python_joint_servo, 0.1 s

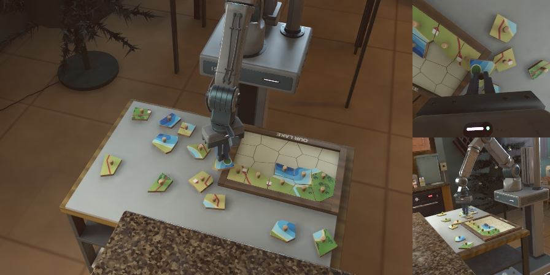R joints -14 38 -7 111 10 31 -41, 532 69 868, 1 1 -100, 66 -75 0, 11. Torso joints 544. Base. Camera 1381 305 1864, -66 -22 -72, -32 95 0
arm.servo_j([-0.246, 0.660, -0.131, 1.944, 0.166, 0.537, -0.722])
arm.gripper.move(0.011)
torso.move(0.544)
base.move(0.000, 0.000, 0.000)

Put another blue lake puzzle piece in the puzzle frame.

arm.servo_j([-0.252, 0.647, -0.037, 1.966, 0.059, 0.521, -0.916])
arm.gripper.move(0.000)
